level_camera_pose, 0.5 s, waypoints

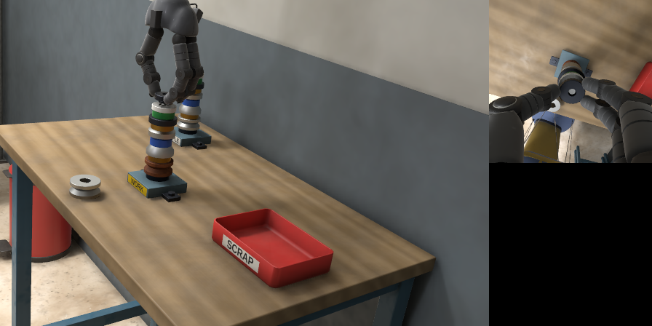R -115 292 1132, 0 100 0, 80 0 -60, 30, tips 0 -27 176, 15 26 178, -15 27 178. Camera 497, 5 35 94, 99 -14 0
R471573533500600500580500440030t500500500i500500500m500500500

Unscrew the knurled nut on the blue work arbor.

R471573533500600500598500518015t500508498i500493498m500494498
